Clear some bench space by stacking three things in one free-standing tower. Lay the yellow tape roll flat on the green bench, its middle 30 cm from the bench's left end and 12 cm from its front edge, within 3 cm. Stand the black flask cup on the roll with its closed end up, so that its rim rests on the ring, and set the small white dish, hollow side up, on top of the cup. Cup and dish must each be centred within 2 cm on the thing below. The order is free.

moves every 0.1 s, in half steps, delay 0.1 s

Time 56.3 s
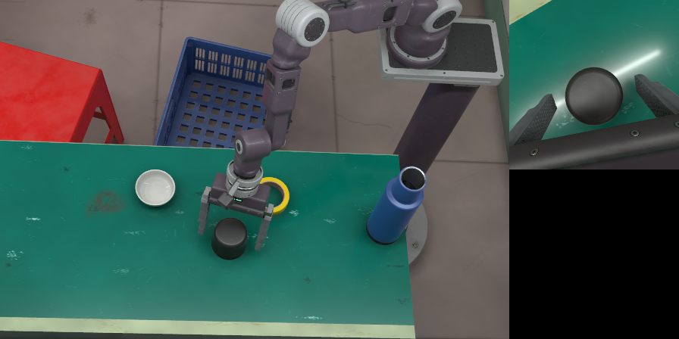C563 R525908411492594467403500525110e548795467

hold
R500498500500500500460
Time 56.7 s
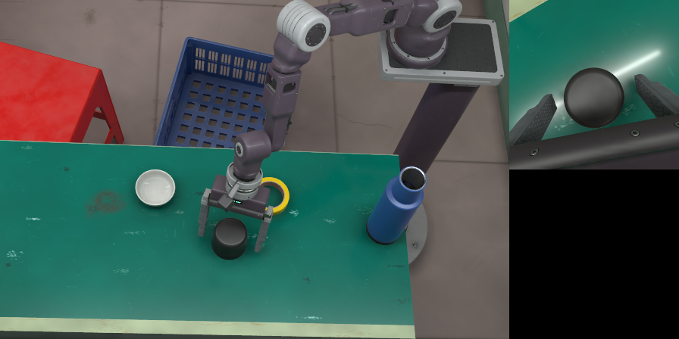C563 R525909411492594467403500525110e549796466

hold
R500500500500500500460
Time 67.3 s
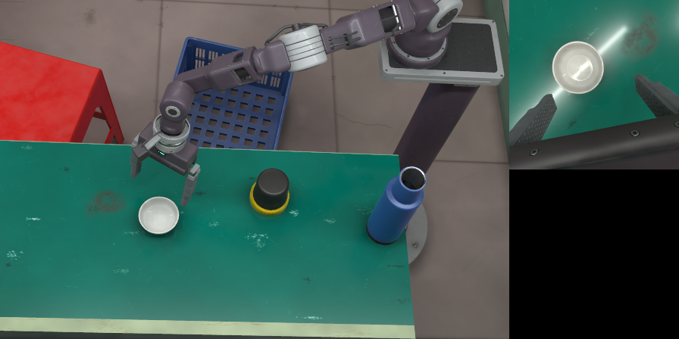C563 R488899433488597479413500549110e549804460

R501510452487500507500
R500516477492500504500
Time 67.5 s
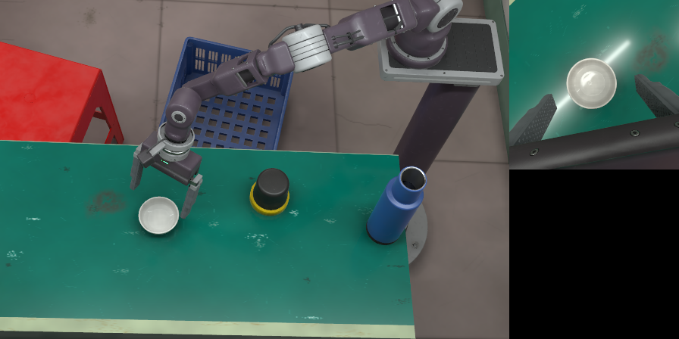C563 R488899425484595472413500549110e551803459

R499510492
hold
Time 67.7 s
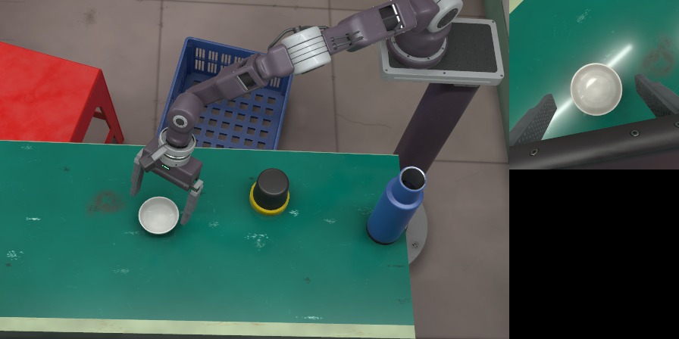C563 R488900424483594470413500549110e551804459

hold
hold
R500518497
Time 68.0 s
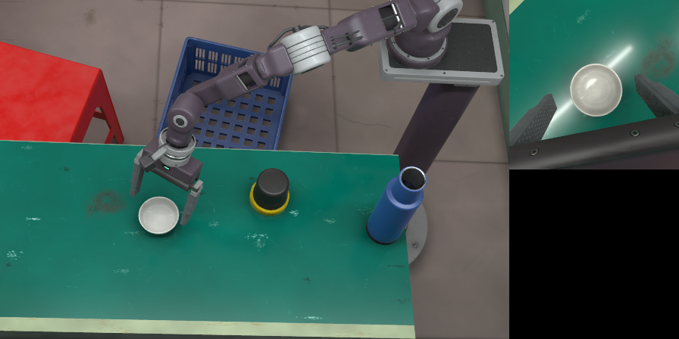C563 R488900424483594470413500549110e550804459

R497536495
R497548495
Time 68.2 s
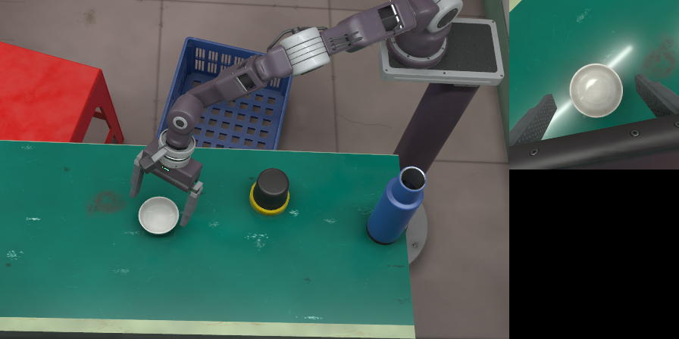C563 R488904423483594470413500549110e550807459

R497548495
R498542496
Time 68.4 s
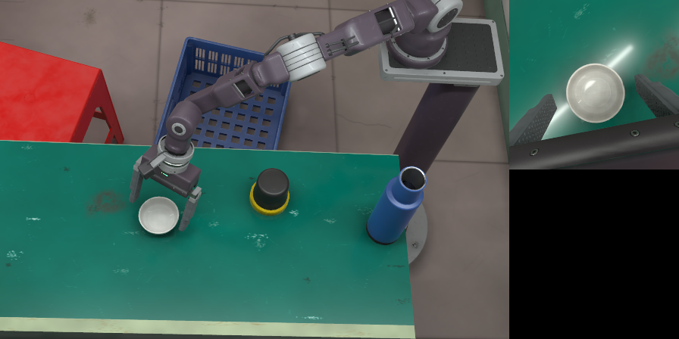C563 R487908423483594470413500549110e549809459

R498530496
R498516499
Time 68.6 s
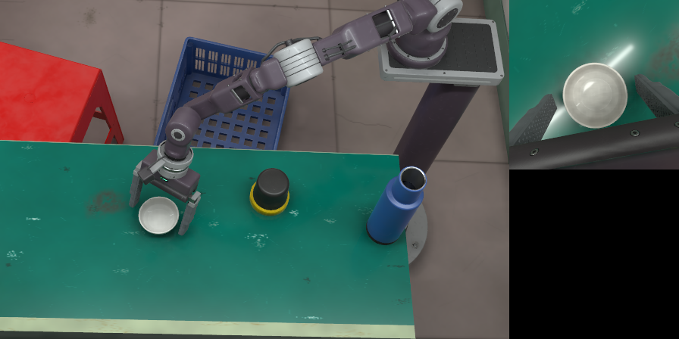C563 R487912423483594470413500549110e549813458

hold
hold
